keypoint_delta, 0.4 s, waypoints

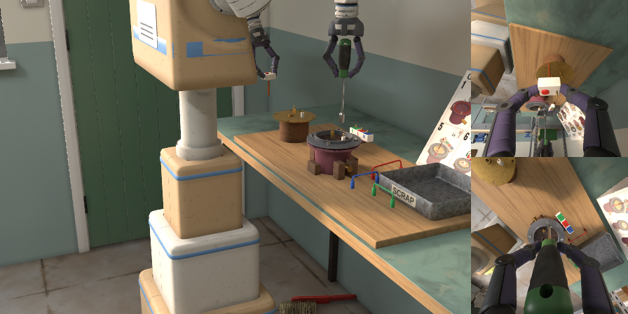R 288 312 1535, 0 100 0, 95 0 -32, 20, tips 0 -19 146, 0 18 146. L 100 373 1842, 29 88 -38, 80 0 60, 31, tips 0 24 146, 0 -23 146. Base. Camera 591, 0 34 94, 100 1 0

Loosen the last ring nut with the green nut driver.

R509499485530501510470501488t500525488i500465481 L500500500488500491512500509t500488496i500516494 B500500500
